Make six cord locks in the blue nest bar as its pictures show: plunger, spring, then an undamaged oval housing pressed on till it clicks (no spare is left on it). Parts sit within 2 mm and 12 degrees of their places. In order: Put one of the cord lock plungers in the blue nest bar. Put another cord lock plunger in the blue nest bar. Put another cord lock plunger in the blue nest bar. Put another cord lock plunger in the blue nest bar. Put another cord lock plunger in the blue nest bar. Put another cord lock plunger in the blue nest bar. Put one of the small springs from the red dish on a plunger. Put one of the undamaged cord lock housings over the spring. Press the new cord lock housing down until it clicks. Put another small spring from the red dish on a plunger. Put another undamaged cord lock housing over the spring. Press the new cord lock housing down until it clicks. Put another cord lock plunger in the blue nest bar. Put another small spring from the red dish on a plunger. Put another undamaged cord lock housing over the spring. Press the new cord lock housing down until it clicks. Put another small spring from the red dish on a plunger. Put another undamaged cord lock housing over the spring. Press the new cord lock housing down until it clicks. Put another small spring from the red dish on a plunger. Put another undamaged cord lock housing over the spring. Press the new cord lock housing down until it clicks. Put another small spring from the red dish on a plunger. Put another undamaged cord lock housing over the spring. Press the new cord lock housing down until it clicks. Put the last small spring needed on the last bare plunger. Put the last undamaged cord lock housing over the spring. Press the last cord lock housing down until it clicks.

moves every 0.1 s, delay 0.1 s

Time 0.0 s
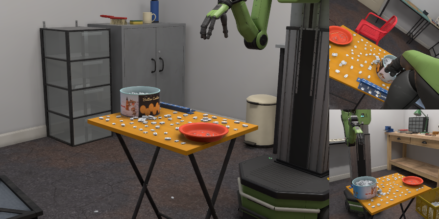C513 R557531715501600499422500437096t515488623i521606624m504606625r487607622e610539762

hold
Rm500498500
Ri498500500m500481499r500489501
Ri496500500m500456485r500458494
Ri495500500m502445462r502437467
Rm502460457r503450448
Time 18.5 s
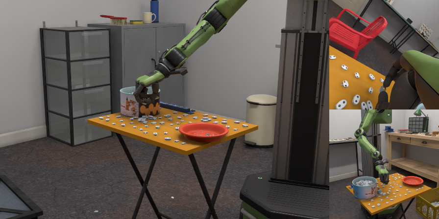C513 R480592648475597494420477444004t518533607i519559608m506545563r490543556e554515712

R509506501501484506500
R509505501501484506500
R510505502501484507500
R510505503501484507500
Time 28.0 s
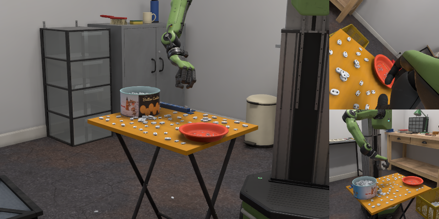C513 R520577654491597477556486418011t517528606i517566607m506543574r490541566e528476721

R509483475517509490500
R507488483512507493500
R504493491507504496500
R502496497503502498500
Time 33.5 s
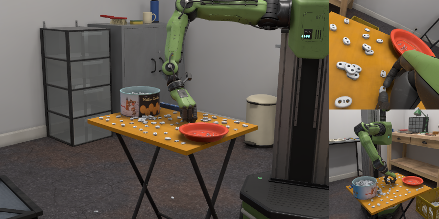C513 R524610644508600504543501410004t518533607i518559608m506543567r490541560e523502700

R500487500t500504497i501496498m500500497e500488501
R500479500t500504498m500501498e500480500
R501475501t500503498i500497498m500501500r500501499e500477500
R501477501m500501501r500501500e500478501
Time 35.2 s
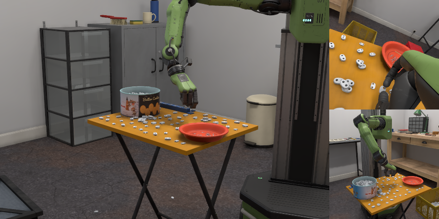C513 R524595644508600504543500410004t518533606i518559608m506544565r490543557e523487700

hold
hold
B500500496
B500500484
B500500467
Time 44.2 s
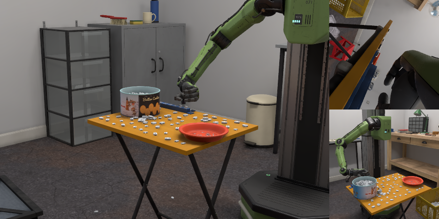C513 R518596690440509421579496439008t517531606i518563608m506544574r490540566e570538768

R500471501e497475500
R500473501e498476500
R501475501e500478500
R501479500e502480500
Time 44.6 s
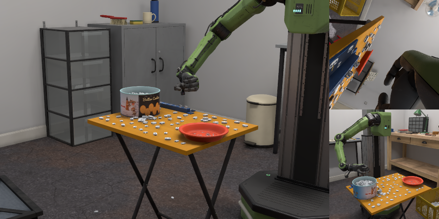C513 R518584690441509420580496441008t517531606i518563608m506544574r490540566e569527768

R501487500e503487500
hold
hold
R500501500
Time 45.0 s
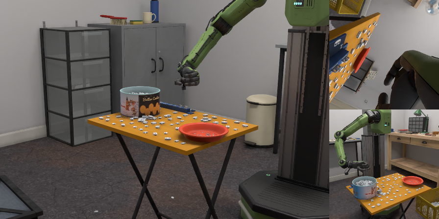C513 R518580690440509421579497439008t517531606i518563608m506544574r490540566e570521768

hold
hold
B500500504
B500500516
B500500533
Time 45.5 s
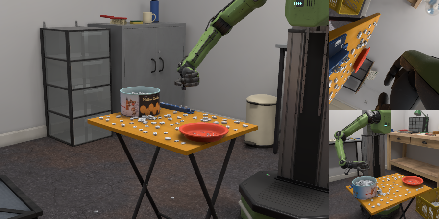C513 R519580689440509420580497440008t517531606i518563608m506544574r490540566e569521768

R500499498 B500500550
B500500561
B500500567
B500500567
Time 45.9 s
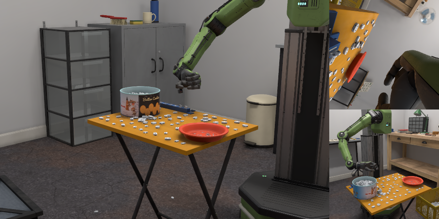C513 R521580669453509412588497453008t517531606i518563608m506544574r490540566e560521756

B500500562
B500500552
B500500537
B500500519
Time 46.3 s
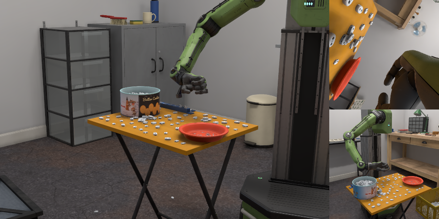C513 R527580646469509405595497469008t517531606i518563608m506544574r490540566e551521738

R500500501
hold
R500500501
hold
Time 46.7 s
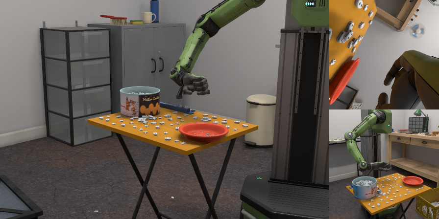C513 R528580644471509405595497470008t517531606i518563608m506544574r490540566e549521735

hold
R499500500501500499500t500499500
R496501498506500496500t500498500i499502499
R491501497512501492500
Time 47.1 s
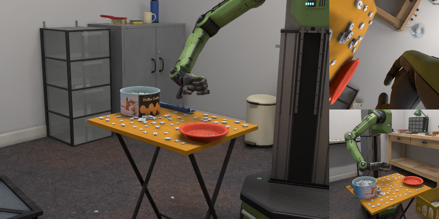C513 R528580644471511405595496470009t517530606i518563608m506544574r490540566e549521735

R486500495518501487500
R483498494523502483500i500501500
R483495494525503482500
R484494495526505483500
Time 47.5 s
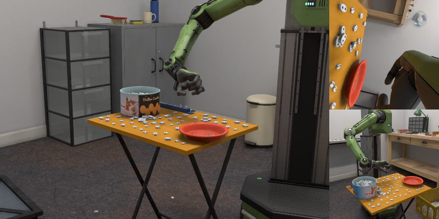C513 R522581643474543413593485465011t517529606i517566607m506544574r490540566e542512732

R485492495526506483500
R487491496526507484500
R489490496527508485500
R490489496527508485500
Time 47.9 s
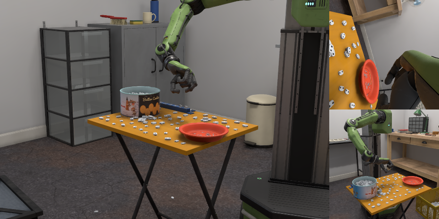C513 R516579642482577438584479450011t517529606i518566607m506544574r490540566e531496724

R492488495527509486500
R493488495527510487500
R495489495527511488500
R496489495526511489500
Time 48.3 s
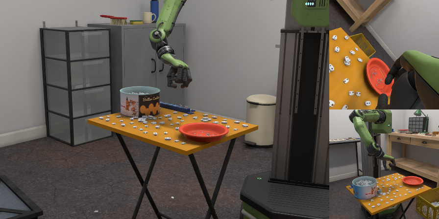C513 R513575641495597475573486433011t517529606i518566607m506544574r490540566e524479708

R498491495522510491500
R499493496517507493500
R500496499510504496500
hold
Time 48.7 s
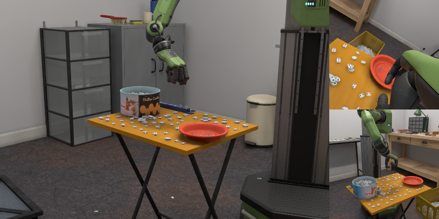C513 R512572641505600504563500422011t517529606i518566607m506544574r490540566e523470691

hold
hold
R500500499
R500503499e500504500
R500510500e500510500
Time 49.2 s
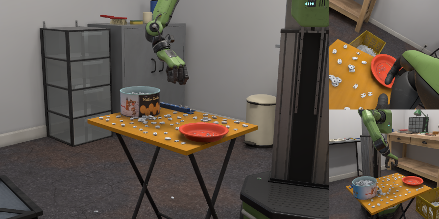C513 R512572641506600505562500421011t517529606i518566607m506544574r490540566e523469690

R500517500e500518500
R500524499e500521500
R500528499e500524500
R500527499e500523500
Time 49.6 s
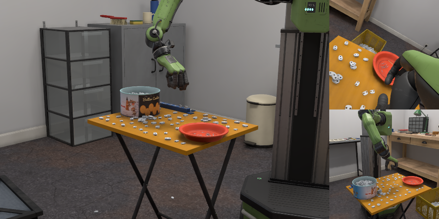C513 R513578641506600505562500421011t517529606i518566607m506544574r490540566e523476690

R499526499e500523501
R499525499e500523501
R499525499e500523500
R499524499e500523500
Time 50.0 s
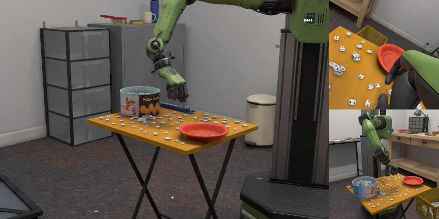C513 R513589641505600505562501421011t517529606i518566607m506544574r490540566e523486690

R499524499e500522500
R500524499e500522500
R500522499e500522500
R499517499e500521500
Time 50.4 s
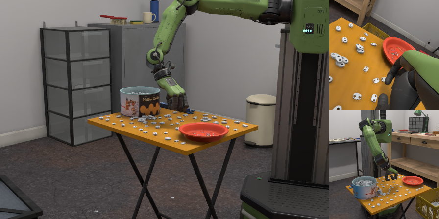C513 R513599641505600505562501421011t517529606i518566607m506544574r490540566e523496690

R499510499e500513500
hold
hold
R502500500
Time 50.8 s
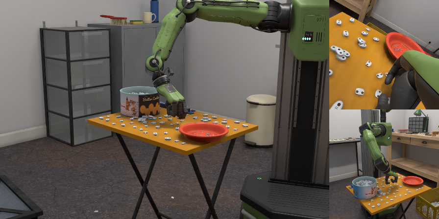C513 R512604641506600505562500422011t517529606i518566607m506544574r490540566e523502690

R502500499500499500500
hold
hold
hold
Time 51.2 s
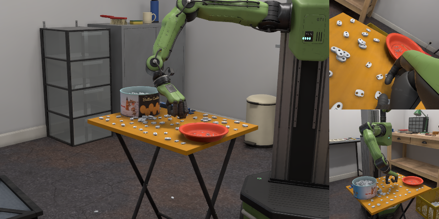C513 R513604641506600505563500422011t517529606i518566607m506544574r490540566e523502689

R500503500
R500509500e500509501
R500515500e500515501
R500517500e500517501
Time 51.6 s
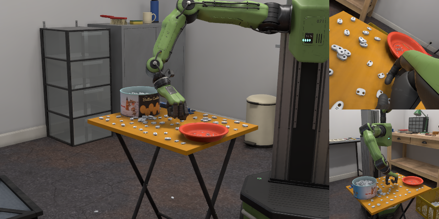C513 R513607641506600505563500422011t517529606i518566607m506544574r490540566e523503690

R500513499e500512501
hold
R500501500
Rt500499501i500500501
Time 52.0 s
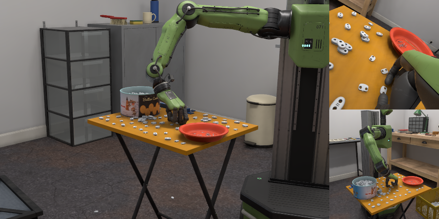C513 R513610640506600505563500422011t518529606i518565607m506544574r490540566e523509689

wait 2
R500500501t500504501i500496501
R500499501
Rt500504500i501495500
Rt500503500
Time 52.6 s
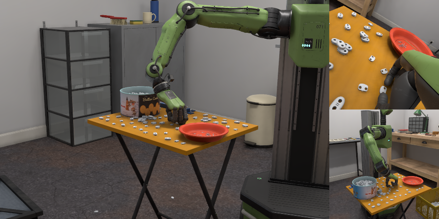C513 R513610640506600505563500422007t518531607i518562608m506544574r490540566e523508689

Ri500498500
Rt500498500
Rt500501498i500496498m500500499r500500499
Rm500500498r500500498
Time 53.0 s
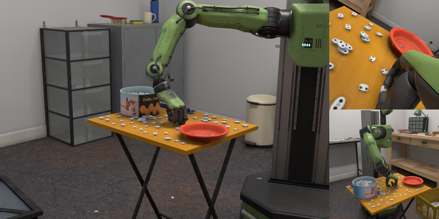C513 R513610641506600505563500422004t518533607i518560608m506544574r490540566e523508689

Rt500503498i501496498m500500498
Rt500504498i501495498m500500498r500501498
Ri501494498m500500497r500501498
Rt500505498m500500497r500500497
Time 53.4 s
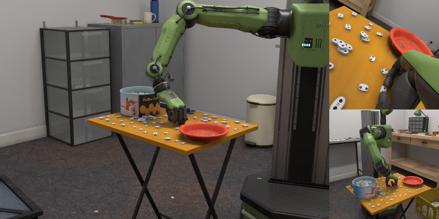C513 R513610641506600505563500422004t518533606i518559608m507544571r490541563e523508689

Rt500506497i501493497m500500497r500500497
Rm500500497r500500497
R500500500t501507496i502492496m500500497r500501497
R500496500t501506497m500500497
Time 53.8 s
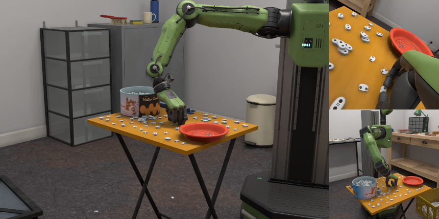C513 R513610641506600505563500422004t518533606i518559608m507544567r490541560e523508689

R500489500i501493497m500500497r500501498e500490501
R501480500t500505497i500494497m500501498r500501498e500482501
R501474501m500501498e500478501
R501470501500500500500t500504498i501495497e500476501
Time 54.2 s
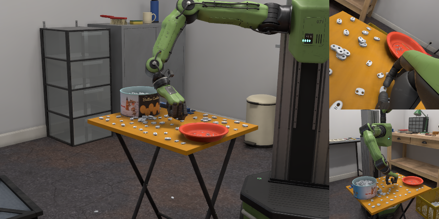C513 R513604640506600505563500422004t518533607i518559608m507544564r490542557e523504689

R501472501e500477501
R501474501e500477501
R501475501t500503498i501496498m500500501e500478500
R501476501e500478500
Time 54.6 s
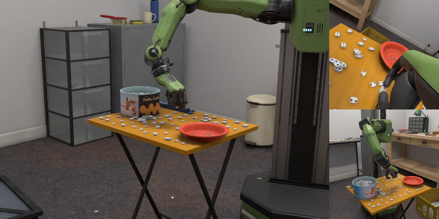C513 R513593640508600505563499422005t518533607i518559608m507545563r490543556e523493690

R501481501e500479501
R502489502r500500501e500485501
R501496501m500500501e500495501
hold
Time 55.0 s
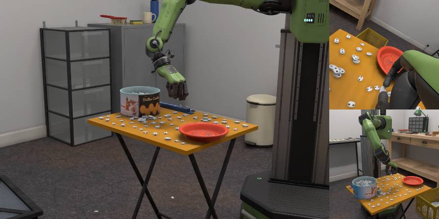C513 R513586641506600505563500422005t518533607i519559608m507545564r490543557e523484690

hold
hold
hold
R500498500
R500497500
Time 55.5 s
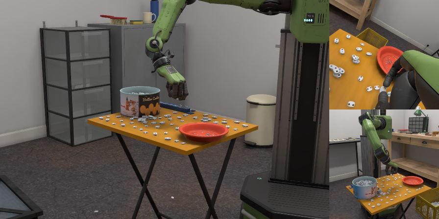C513 R513586641506600505563500422005t518533607i519559608m507545565r490543557e523485690

R500496500
R501497500
hold
hold
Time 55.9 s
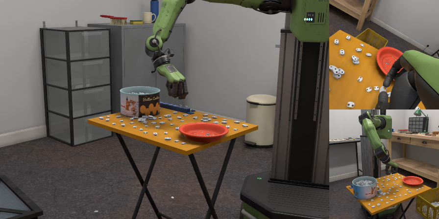C513 R513585641506600505563500422005t518533607i519559608m507545565r490543557e523483690

hold
hold
B500500495
B500500482
B500500464
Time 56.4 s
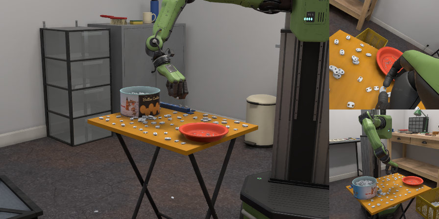C513 R513585641506600505562500422005t518533607i519559608m507545565r490543557e523483690

R499500502 B500500448
B500500438
B500500433
B500500433
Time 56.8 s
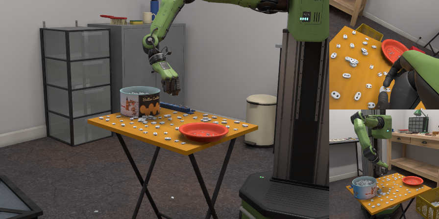C513 R506585661507600504551500414005t518533607i519559608m507545565r490543557e524483708

B500500439
B500500450
B500500465
B500500483
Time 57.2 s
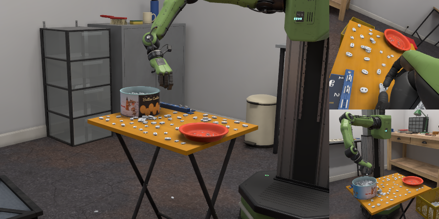C513 R503585688507600502535500406005t518533607i519559608m507545565r490543557e528483731

R501499498
hold
hold
R500500500
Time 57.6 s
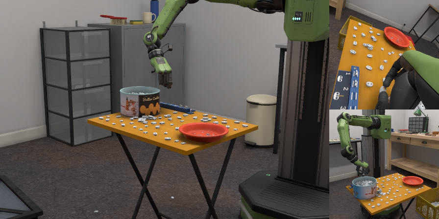C513 R503585692508600502532500405005t518533607i519559608m507545565r490543557e529483735

hold
hold
R500499500498499501500
R499499500497498502500
R499499501495497504500
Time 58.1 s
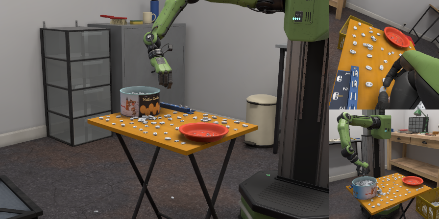C513 R503585692507600502533499406005t518533607i519559608m507545565r490543557e529483735

R499499501493497505500
R499500502491496506500
R499500502490495507500
R500501502490495508500
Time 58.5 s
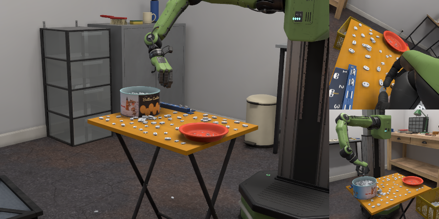C513 R502585692500600492538493408005t518533607i519559608m507545565r490543557e531485740

R500502502491495508500
R500503503491495508500
R501503503491495509500
R501504503491495509500
